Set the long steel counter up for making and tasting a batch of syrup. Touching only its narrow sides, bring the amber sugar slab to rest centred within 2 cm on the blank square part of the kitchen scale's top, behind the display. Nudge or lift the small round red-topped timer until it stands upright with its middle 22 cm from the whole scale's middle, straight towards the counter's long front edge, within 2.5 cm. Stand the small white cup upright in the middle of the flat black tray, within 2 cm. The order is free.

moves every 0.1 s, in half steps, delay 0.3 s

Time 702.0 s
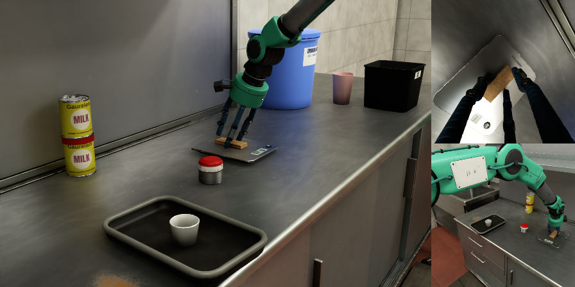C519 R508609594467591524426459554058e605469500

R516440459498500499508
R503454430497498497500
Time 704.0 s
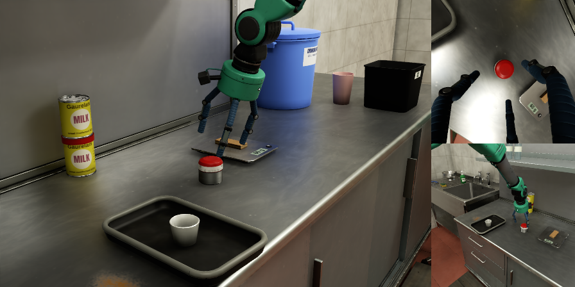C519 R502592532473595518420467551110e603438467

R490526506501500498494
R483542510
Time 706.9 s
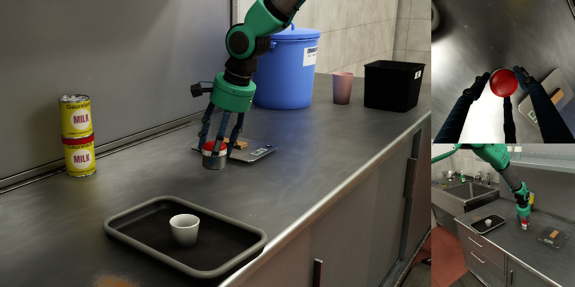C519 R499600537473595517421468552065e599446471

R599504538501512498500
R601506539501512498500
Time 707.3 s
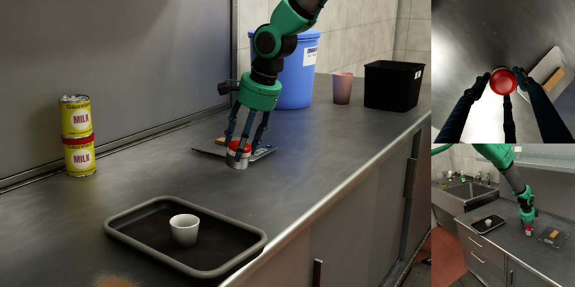C519 R516601544474595520425468557061e607441474

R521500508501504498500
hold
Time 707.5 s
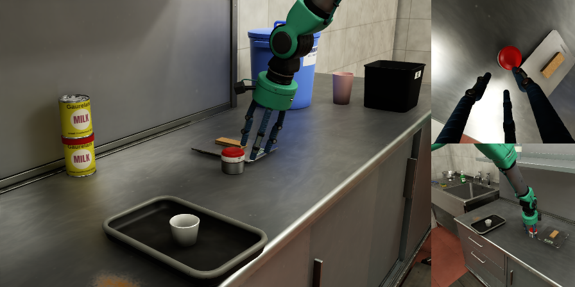C519 R529601549475595521428468561059e615437477

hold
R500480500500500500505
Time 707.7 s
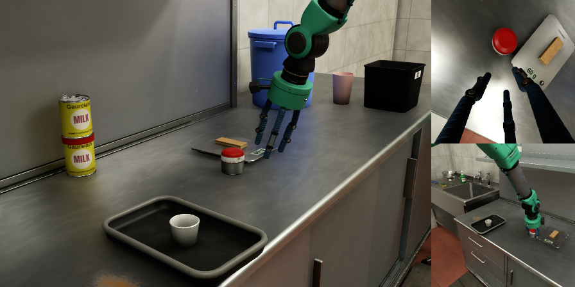C519 R534602551475595521429467563059e616437478

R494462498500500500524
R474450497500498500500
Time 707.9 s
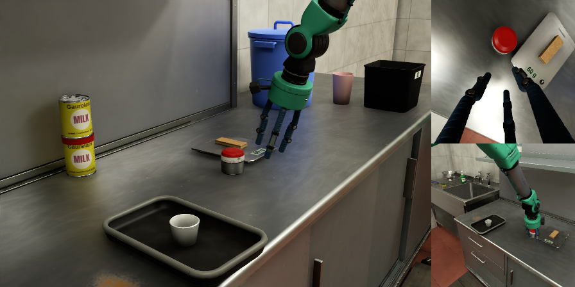C519 R534602551476595522430468563059e616437478

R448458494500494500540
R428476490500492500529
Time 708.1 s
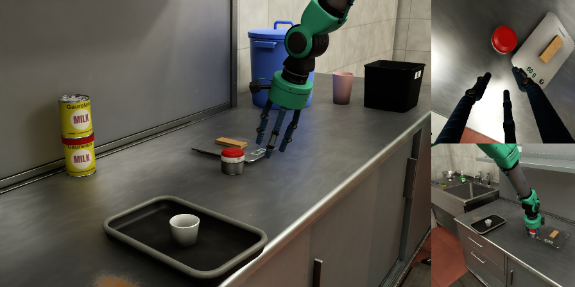C519 R534599551476595522430468563059e617435476

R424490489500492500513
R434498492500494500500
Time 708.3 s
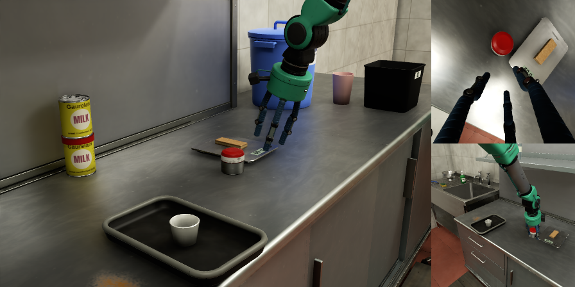C519 R531594550476595521429468563085e616433475

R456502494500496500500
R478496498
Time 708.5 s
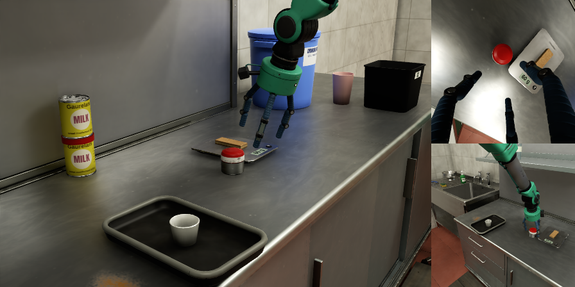C519 R525592549475595521428468561102e614434475

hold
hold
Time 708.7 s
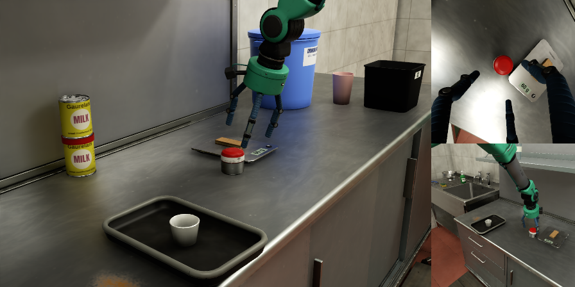C519 R518592548475595520426468559110e610437474

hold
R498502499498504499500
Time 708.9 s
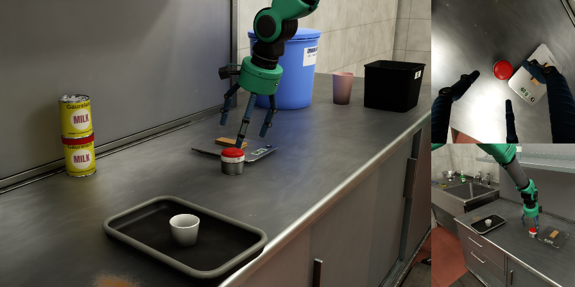C519 R515592548475595520426468559110e609438474

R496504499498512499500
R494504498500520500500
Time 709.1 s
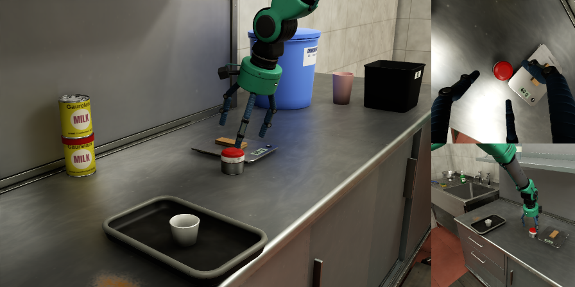C519 R515592548475595520426468559110e609438474

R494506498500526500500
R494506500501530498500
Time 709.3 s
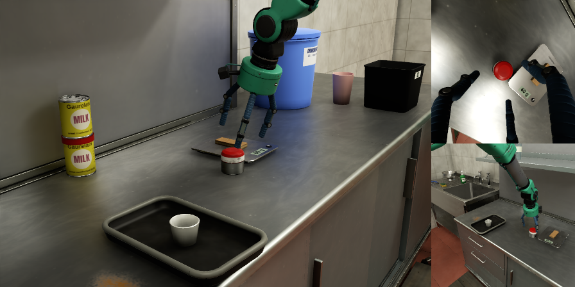C519 R514592548475595520427468561110e608438474

R492508500501534498500
R490508497500534500500
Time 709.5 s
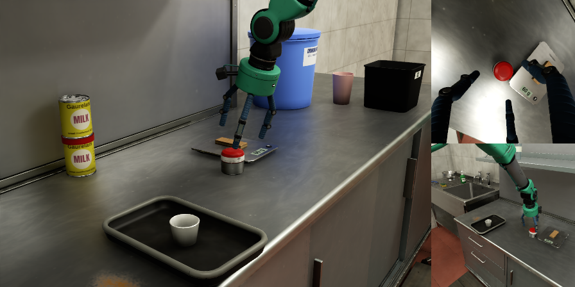C519 R514593548477595521431468565110e608439474

R492510498500534500497
R491518502502532501500
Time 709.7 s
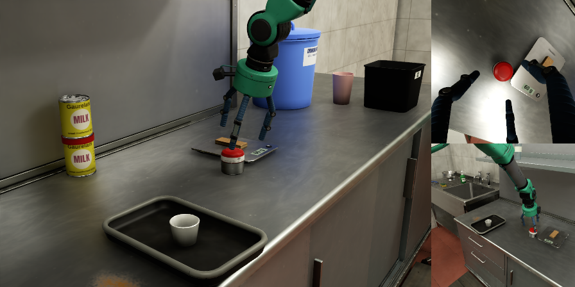C519 R513594548479595524438469572110e606440473

R491530504502528501487
R490548512502518501500
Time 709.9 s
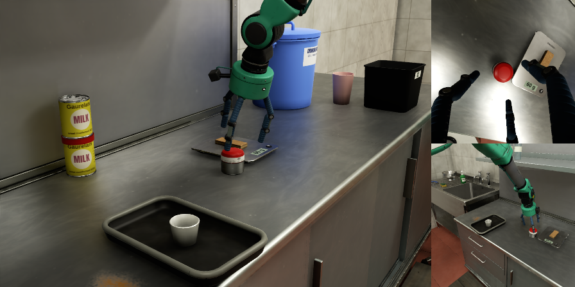C519 R512595548483595526450469581110e603442472

R491558518502506501476
R493552517
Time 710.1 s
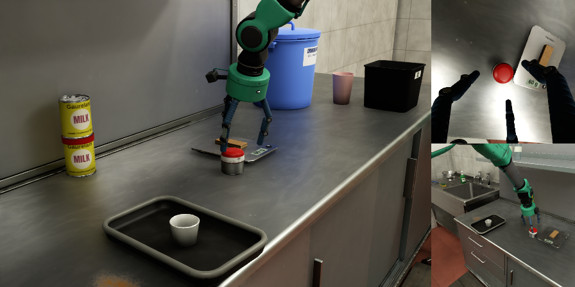C519 R511597548487595528460469586110e601445472

R497536512
R498518506
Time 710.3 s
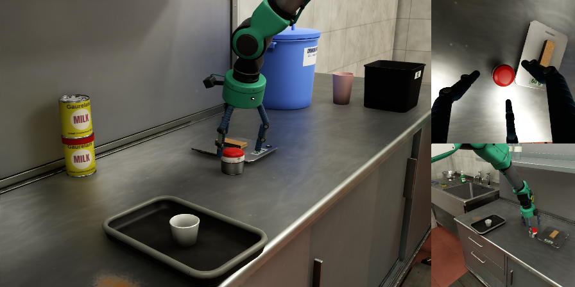C519 R510601549488595529464468588104e600448473

R499508502500498500474
R500504500
